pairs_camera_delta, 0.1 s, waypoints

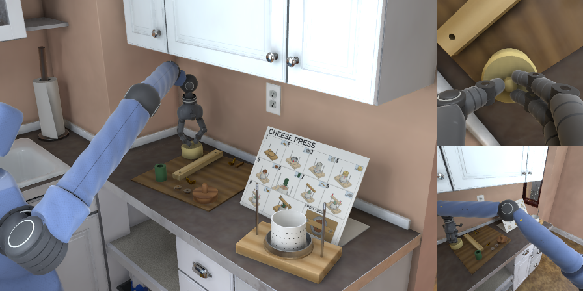R -120 -23 2210, 2 90 44, -99 9 -14, 8, tips 0 -19 176, 15 11 177, -15 11 178. Base. Camera 1826, -3 -92 -39

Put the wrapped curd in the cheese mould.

position x=-21 y=-19 z=+2 rotation rx=+0.1 ry=-0.3 rz=-0.5 grip=-8 thumb thumb_x=+0 thumb_y=+21 thumb_z=-10 index index_x=+0 index_y=-16 index_z=-8 middle middle_x=+0 middle_y=-17 middle_z=-8 | base forward=+0 left=+1 turn_left=+0.0
